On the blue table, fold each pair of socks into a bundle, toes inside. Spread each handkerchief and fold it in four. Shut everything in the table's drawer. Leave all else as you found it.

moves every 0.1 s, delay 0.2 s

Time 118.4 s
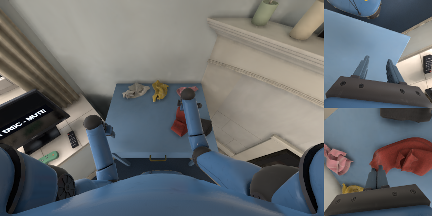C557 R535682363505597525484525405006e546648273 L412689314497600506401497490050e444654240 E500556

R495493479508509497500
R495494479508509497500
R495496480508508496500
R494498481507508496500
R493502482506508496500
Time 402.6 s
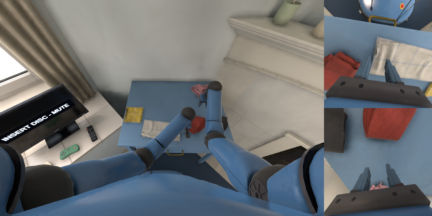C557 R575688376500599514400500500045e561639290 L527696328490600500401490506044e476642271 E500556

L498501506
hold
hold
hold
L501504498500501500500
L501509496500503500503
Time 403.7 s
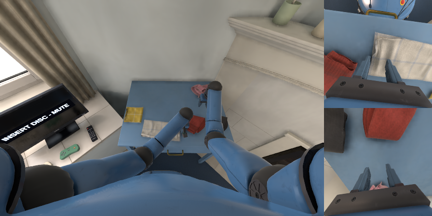C557 R575688376500599514400500500045e561639289 L526701330491600501401491511047e476642272 E500556

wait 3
L500501499
L499501500500500500492
L497501500
L496500500500500500486
L496500500
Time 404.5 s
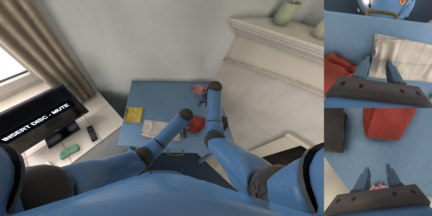C557 R575687376500599514400500500045e561639290 L526702330491600501401491511047e476642271 E500556

L496500501500500500493
L496500501
L497499500500500500493
L497499500
L496500500500500500493
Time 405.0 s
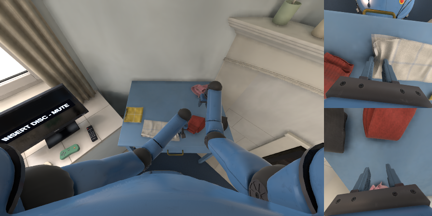C557 R575687376500599514400500500045e561639290 L524702330491600501401491511020e474643271 E500556

L496500500
L496500500500500500494
L496501501500500500494
L497502500500500500495
L498503500500500500495
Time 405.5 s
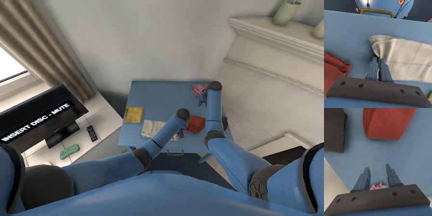C557 R575687376500599514400500500045e561639290 L522702330491600501401491511010e473644270 E500556

L499504500500500500495
L499504499
hold
L499503499
hold
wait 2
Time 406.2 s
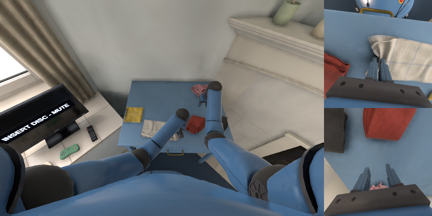C557 R575688376500599514400500500045e561639290 L521703330491600501401491511010e473644270 E500556

hold
L496493500499500497500
L492486500499500494500
L489482500499499492500
L488479501499499491500
L487479501499500491500
L486481501499500492500
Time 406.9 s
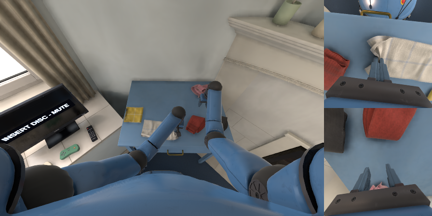C557 R575688376500599514400500500045e561639289 L518697330499600500401499511004e468646268 E500556

L485482502499500492500
L484484502498500492500
L483486502499500493500
L482489501499500492500
L481491501499500490500
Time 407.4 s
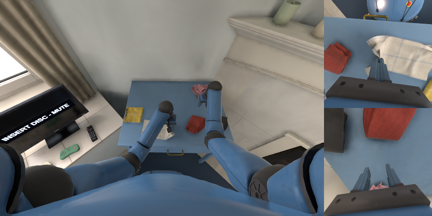C557 R575687376500599514400500500045e561639290 L510687331515599498402516510004e461648266 E500556

L480492502499500489500
L480492502498500489500
L479494502498500488500
L479496502499500488500
L480497502499500489500
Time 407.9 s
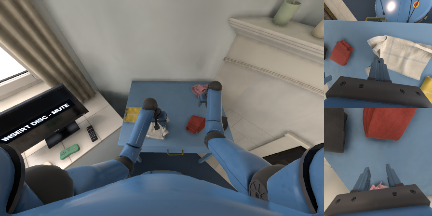C557 R575687376500599514400500500045e561639290 L500682332534594496406534510004e453651263 E500556

L480500502499500490500
L480504502499500491500
L480507502499500491500
L480510502499500491500
L480512502499500491500
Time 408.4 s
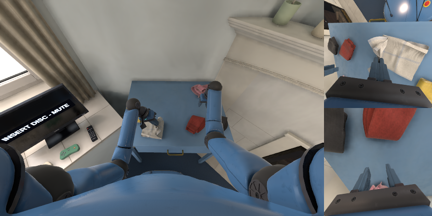C557 R575687376500599514400500500045e561639290 L489681333552585495416553509004e447652260 E500556

L481513502499500491500
L483514501499500492500
L483515501499500492500
L483517502499500492500
L484519502499500493500
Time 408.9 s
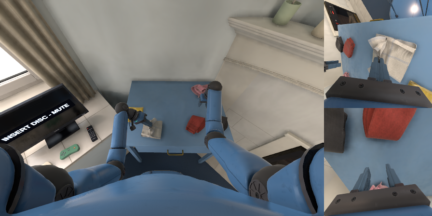C557 R575687376500599514400500500045e561639290 L478688334566574493426567508003e443652259 E500556

L487517501499500494500
L490513501499500495500
L494507501
L498502500
hold
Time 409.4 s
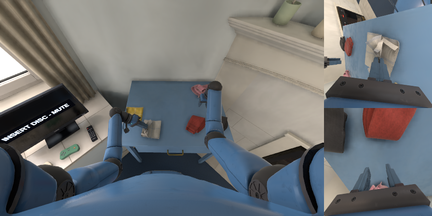C557 R575687376500599514400500500045e561639289 L470697335576565491436576507003e440651262 E500556

L500500499
L500500499500500499500
L499497500500500494500
L499493501499500489500
L499492500498500486500
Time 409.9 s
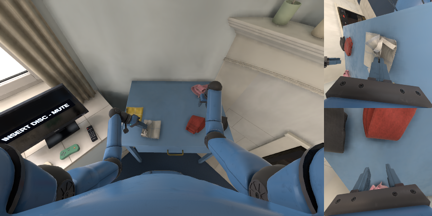C557 R575687376500599514400500500045e561639290 L470698335576564491436577507003e440651262 E500556

L499492500499500486504
L499494500499500491500
L499497500499500496507
L499499500
L499499500500500500506
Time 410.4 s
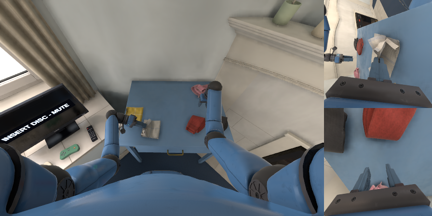C557 R575687376500599514400500500045e561639289 L469694335588546490454589505003e438650265 E500556

L499499500
L498499500
L495499501501500501500
L490498501501500503500
L485498502500500504500
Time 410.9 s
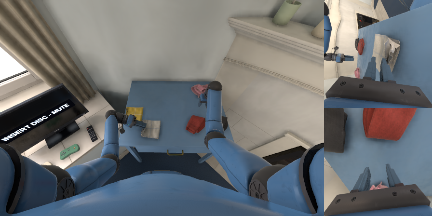C557 R575687376500599514400500500045e561639290 L468694335589545490455589505016e437650266 E500556

L482498502500500505503
L484496501501500506500
L488495501501500508500
L492492500501500512500
L495488500502500516500
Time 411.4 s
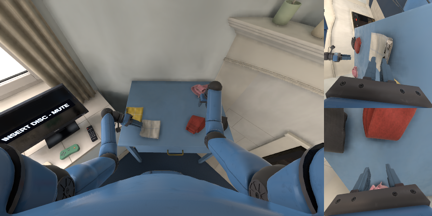C557 R575688376500599514400500500045e561639289 L461693336585552491448585506020e436650266 E500556

L497486500502500516500
L497488500501500513500
L498493500501500508500
hold
hold
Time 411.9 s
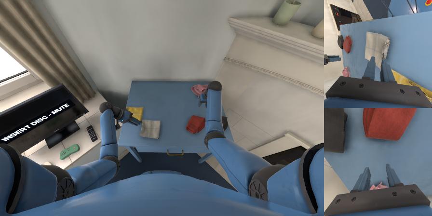C557 R575687376500599514400500500045e561639290 L458687336568573493428569508019e438651264 E500556

hold
B502500500
B508500500
B515499500
B522499499
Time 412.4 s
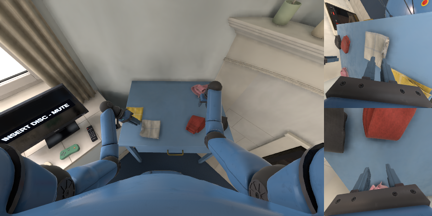C557 R575687376500599514400500500045e561639290 L458686336566574493426567508019e438651263 E500556

B527499499
B529499499
L500500501 B528499500
B524499500
B517500500
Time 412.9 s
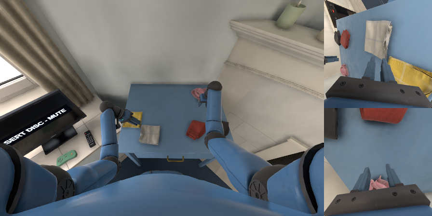C557 R575688376500599514400500500045e561639289 L458686336567574493426567508019e438651263 E500556

B510500499
hold
hold
hold
hold
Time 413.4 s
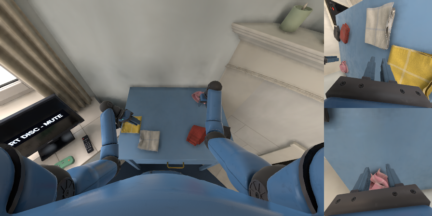C557 R575688375500599514400500500045e561639289 L458686336567574493426567508019e438650263 E500556

hold
hold
R500500501500497500500 L500500500503503500500
R500499501500495499500 L501499499505505500503
R500499501500494499500 L502498499506506501500
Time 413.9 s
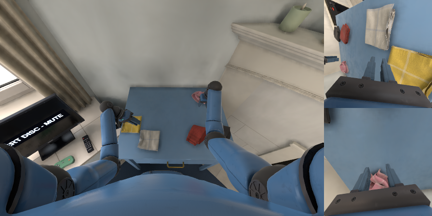C557 R575688376500599514400500500045e561639289 L458686336567574493426567508019e438651263 E500556

R499499501500493499500 L502498499507507501500
R500499501500493499500 L501498499508507501500
R500500502500493499500 L501499500508507500500
R500500502500492499500 L502499499509508500500
R499499501499491499500 L502498499509509501500
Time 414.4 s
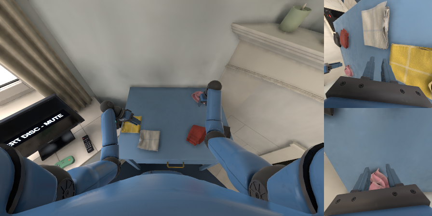C557 R574687377500599514401501488045e561638290 L458685336565576495427564525022e439651262 E500556

R499499501499491499500 L502498499509509501500
R500499502500491499500 L502498499510509501500
R500499503500490499500 L502498499510510501500
R500499503500490499500 L501497500510510501503
R499499503500490499500 L501498500511510501500
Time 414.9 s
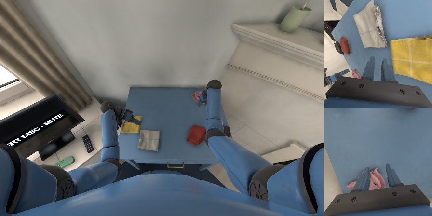C557 R574687378499599513404503472045e561637292 L459685336563578498432557547022e440652260 E500556

R499499502500490498500 L502498499511511501500
R499499502500489498500 L502497499511511500500
R500500502500489499500 L502497499512511500500
R500500503500489499500 L503498499513511501500
R500499503500488499500 L503497499513512501500
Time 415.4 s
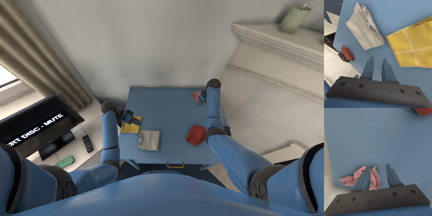C557 R574687379500599513412506453045e561636293 L460683336562579501444543570025e440652258 E500556

R499498503500488498500 L503497499512512501500
R499499502499488498500 L503497500512512501500
R499500502499488498500 L503498500513512501500
R500499503500488499500 L503497500513512501503
R500499503500487499500 L503497500513513501500
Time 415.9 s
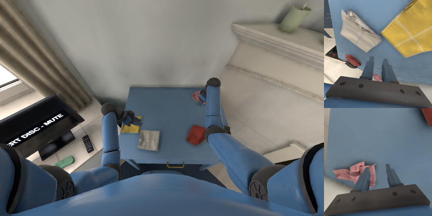C557 R574687381499599512425507435045e561635295 L462682335561579506461523589025e441653255 E500556

R500499503500487498500 L503497500514513501500
R499499503500487498500 L503497500514513501500
R499499502500487498500 L503497500514513501500
R500499502500487498500 L503497500514513501500
R500500503500487499500 L503498500514513501500
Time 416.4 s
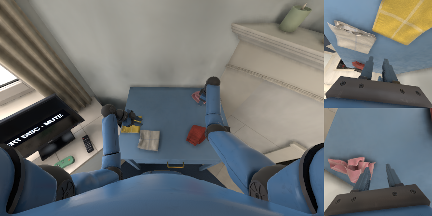C557 R573686382500599511443509418045e561633297 L463681335561578512484498599028e442653252 E500556

R500500503499487499500 L504497500514513501500
R500500502499487498500 L504497500513513501503
R499499502500487498500 L504497501512511501500
R499499502500487499500 L504497501511508500500
R500499502500487499500 L505497501505502499500
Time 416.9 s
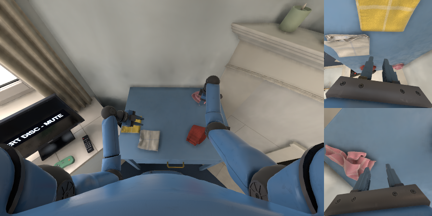C557 R573686384500599510466510407045e561632299 L465679336563576516510472595028e442653250 E500556

R500500502499486499500 L506498502498495497500
R500501503499485499500 L507497503496491496500
R500500503499484499500 L508497503495489496500
R500499502499483499500 L510497503495488496500
R500500502498482499500 L510497504495488496503
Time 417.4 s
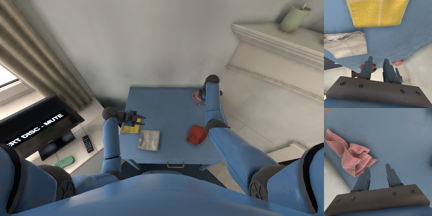C557 R573687385499600509492509401045e562630301 L468678337565573521508465593031e443654248 E500556

R500501502498482499500 L511497504495489496500
R500500503499481499500 L512497504495489496504
R500500503499481499500 L512497505494488495500
R500500502499481499500 L512497505494488495500
R500500502499482499500 L511497505495488496500
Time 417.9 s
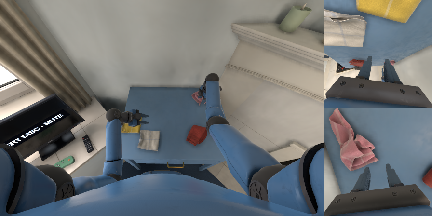C557 R573687387498600506526506404045e562627304 L474677339565570528485475596035e444654245 E500556

R500500502499482499500 L512497505495488496500
R500501502499482499500 L512497505495489496500
R500501503499483499500 L511497505495489496503
R500500502498485499500 L510498504496490496500
R500500501498485499500 L510498504496491496500
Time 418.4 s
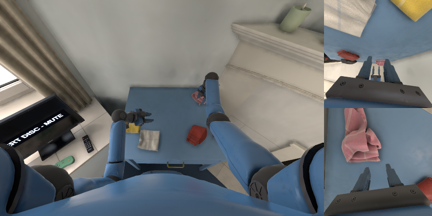C557 R573687388499600503558504419045e562624307 L481675342564568536462487592035e444654243 E500556

R500500502499486499500 L509498503496491497500
R500500502500488499500 L508498503497492497505
R500500501500490500500 L507498502497494498500
R500500501499492500500 L505498502498495498500
L503499501499497499500
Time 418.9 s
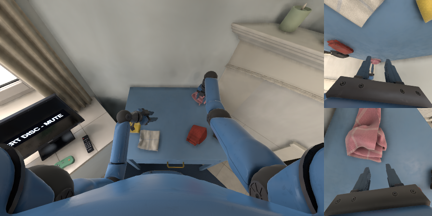C557 R573688389500600501578500437045e562620310 L486674344561567542446497584040e445654242 E500556

R500499500500499500500
hold
hold
hold
hold
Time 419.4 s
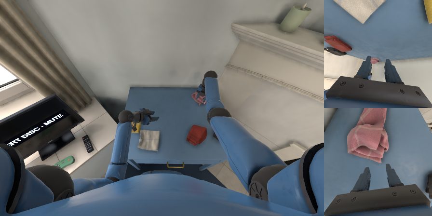C557 R573687389500600500582500443045e562619311 L487674345560567543442500581040e445654242 E500556

R500504499501497500497
R501509497501494500500
R501512496501493500500
R501513496502492500500
R500512496502493499500
R500509497502494499500
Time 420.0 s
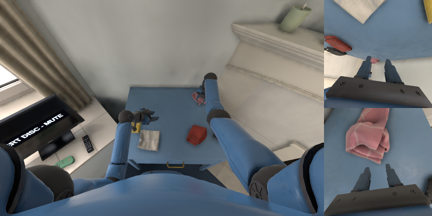C557 R573691388500600501586501449042e562621309 L487674345560567543442500581040e445654242 E500556

R500505499
R500501499500499500500
R500499500500500500497
hold
R500500500500500500497
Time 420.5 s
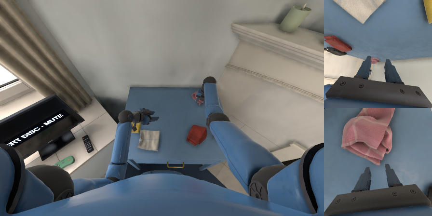C557 R574695387500600504590501457042e562624307 L487674345560567543442500582040e445654242 E500556

R500500500500500500497
hold
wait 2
R500503500
R500508500499500501496
R499512501
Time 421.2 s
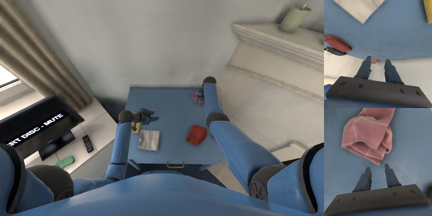C557 R574695387500600504590501457039e562624307 L487674345560567543442500582040e445654242 E500556

R499513501499500500500
R500511501499500500500
R500508500499500500500
R500504500
R500502500500500500497
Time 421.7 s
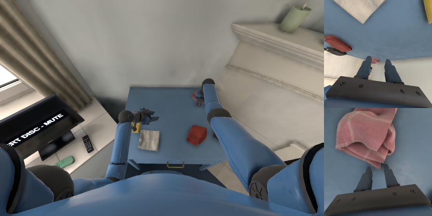C557 R573701388500600502590501457035e563619311 L487674345560567543442500581040e445654242 E500556

R500500500500500500497
hold
hold
hold
R500500500
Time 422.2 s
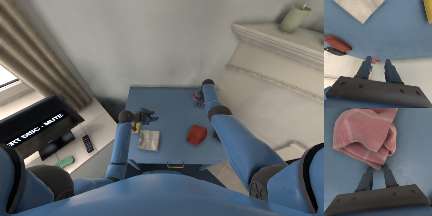C557 R573702388500600501590501457032e563617312 L487674345560567543442500582040e445654242 E500556

R500502500
R500503500500500500494
R500503500
R500503500
R500503500
R500503500501500500494
